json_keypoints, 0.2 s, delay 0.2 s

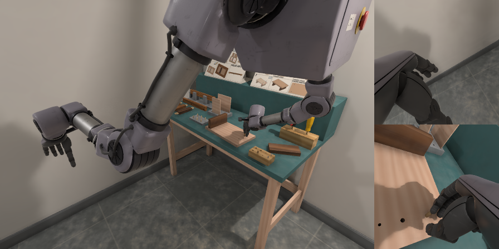R 336 -468 51, 3 -2 -100, 63 -78 4, 19, tips 15 29 125, 22 62 124, 5 64 125, -11 40 66, -27 38 59. L 593 423 238, 0 0 -100, -100 0 0, 96, tips 15 12 123, 26 -105 124, 5 -106 125, -16 -106 122, -40 -102 103. Base. Camera -154 489 669, 65 -60 -47, -70 -72 -4
{"right": {"points": [332.0, -465.6, 170.6, 323.6, -453.0, 50.0, 347.9, -483.1, 51.4], "thumb": [15.2, 29.4, 124.8], "index": [21.8, 61.8, 123.7], "middle": [5.0, 64.4, 125.1], "ring": [-11.3, 39.8, 66.0], "little": [-27.1, 37.9, 59.3]}, "left": {"points": [592.6, 423.1, 358.5, 534.7, 422.9, 238.5, 650.7, 423.0, 238.5], "thumb": [15.0, 12.0, 123.1], "index": [25.9, -105.4, 124.4], "middle": [5.0, -106.2, 125.3], "ring": [-16.1, -106.3, 121.7], "little": [-39.7, -102.0, 103.2]}, "base": [0.0, 0.0, 0.000]}

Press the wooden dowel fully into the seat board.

{"right": {"points": [328.8, -462.5, 155.5, 318.0, -447.7, 35.1, 343.9, -479.9, 35.9], "thumb": [15.2, 29.2, 124.8], "index": [22.7, 68.6, 126.5], "middle": [5.0, 63.9, 125.1], "ring": [-11.3, 39.8, 66.2], "little": [-27.1, 37.9, 59.4]}, "left": {"points": [592.2, 424.6, 359.0, 534.2, 424.6, 239.0, 650.2, 424.6, 239.1]}}
